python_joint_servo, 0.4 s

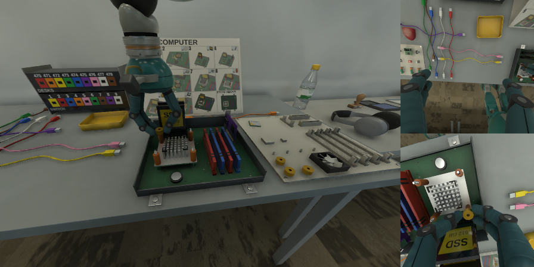R joints 101 23 -86 76 93 -77 -7, 484 45 73, 1 -1 -100, 17 98 0, 16, tips 0 -17 146, 12 16 146, -12 17 146. L joints 99 77 -62 80 -81 107 -62, 511 372 313, 0 1 -100, 0 -100 -1, 126, tips 0 75 145, 12 -74 147, -12 -74 147. Torso joints 467. Base. Head -8 33. Camera 196 -13 235, 83 -12 -54, -14 -99 0
right.servo_j([1.761, 0.408, -1.509, 1.321, 1.617, -1.347, -0.126])
right.gripper.move(0.016)
right.move_thumb(0.000, -0.017, 0.146)
right.move_index(0.012, 0.016, 0.146)
right.move_middle(-0.012, 0.017, 0.146)
left.servo_j([1.720, 1.338, -1.086, 1.391, -1.407, 1.870, -1.089])
left.gripper.move(0.126)
left.move_thumb(0.000, 0.075, 0.145)
left.move_index(0.012, -0.074, 0.147)
left.move_middle(-0.012, -0.074, 0.147)
torso.move(0.467)
base.move(0.000, 0.000, 0.000)
head.move(-0.141, 0.575)

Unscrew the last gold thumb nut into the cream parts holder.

right.servo_j([1.766, 0.409, -1.522, 1.327, 1.627, -1.336, 0.530])
right.gripper.move(0.010)
right.move_thumb(0.000, -0.013, 0.146)
right.move_index(0.012, 0.012, 0.147)
right.move_middle(-0.012, 0.014, 0.147)
left.servo_j([1.719, 1.337, -1.086, 1.390, -1.407, 1.869, -1.090])
